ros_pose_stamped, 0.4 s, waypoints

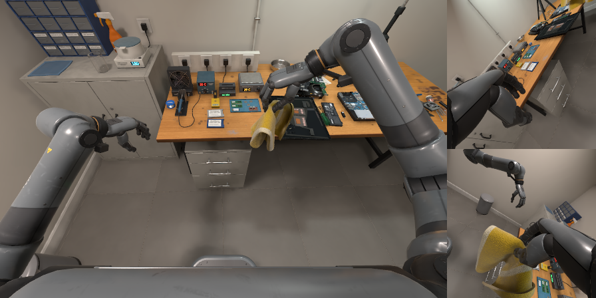R 538 -151 1104, 2 10 -100, 16 98 10, 3, tips 23 43 121, 25 65 126, 6 60 124, -13 56 121. L 509 301 973, 9 -4 -100, -87 47 -10, 44, tips 16 -17 124, 26 -77 125, 6 -77 125, -15 -77 121. Base. Head 0 53. Camera 129 0 1434, 60 0 -80, 0 -100 0
right_pose: {position: {x: 0.5385, y: -0.1512, z: 1.1041}, orientation: {x: 0.081, y: 0.995, z: 0.050, w: 0.005}}
right_gripper: {position: 0.0028}
right_thumb: {thumb_x: 0.0233, thumb_y: 0.0433, thumb_z: 0.1208}
right_index: {index_x: 0.0252, index_y: 0.0653, index_z: 0.1255}
right_middle: {middle_x: 0.0056, middle_y: 0.0598, middle_z: 0.1240}
right_ring: {ring_x: -0.0134, ring_y: 0.0561, ring_z: 0.1210}
left_pose: {position: {x: 0.5091, y: 0.3014, z: 0.9729}, orientation: {x: -0.511, y: 0.858, z: -0.041, w: 0.026}}
left_gripper: {position: 0.0436}
left_thumb: {thumb_x: 0.0163, thumb_y: -0.0167, thumb_z: 0.1237}
left_index: {index_x: 0.0263, index_y: -0.0769, index_z: 0.1247}
left_middle: {middle_x: 0.0056, middle_y: -0.0767, middle_z: 0.1248}
left_ring: {ring_x: -0.0153, ring_y: -0.0767, ring_z: 0.1207}
base: {forward: 0.0000, left: 0.0000, turn_left: 0.000}
head: {pan: 0.000, tilt: 0.920}

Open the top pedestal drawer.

right_pose: {position: {x: 0.5346, y: -0.1515, z: 1.1065}, orientation: {x: 0.080, y: 0.996, z: 0.050, w: 0.007}}
right_gripper: {position: 0.0000}
right_thumb: {thumb_x: 0.0212, thumb_y: 0.0650, thumb_z: 0.1095}
right_index: {index_x: 0.0232, index_y: 0.0423, index_z: 0.1165}
right_middle: {middle_x: 0.0056, middle_y: 0.0520, middle_z: 0.1203}
right_ring: {ring_x: -0.0136, ring_y: 0.0568, ring_z: 0.1210}
left_pose: {position: {x: 0.5067, y: 0.3013, z: 0.9744}, orientation: {x: -0.510, y: 0.859, z: -0.041, w: 0.028}}
left_gripper: {position: 0.0437}
left_thumb: {thumb_x: 0.0163, thumb_y: -0.0165, thumb_z: 0.1237}
left_index: {index_x: 0.0259, index_y: -0.0761, index_z: 0.1246}
left_middle: {middle_x: 0.0056, middle_y: -0.0763, middle_z: 0.1247}
left_ring: {ring_x: -0.0151, ring_y: -0.0769, ring_z: 0.1207}
base: {forward: 0.0056, left: 0.0000, turn_left: 0.004}
